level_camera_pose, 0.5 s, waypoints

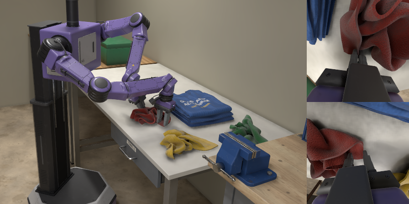R 80 729 1570, -6 100 5, 79 8 -61, 32. L -27 719 1704, 29 90 33, -59 44 -68, 7. Base. Camera 1546, 2 37 93, 100 -5 0
R520682642494600505579508439032 L493680676529590533441544432007 B500500500

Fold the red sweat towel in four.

R519683643493600505579509439020 L493680676529590533441544432008
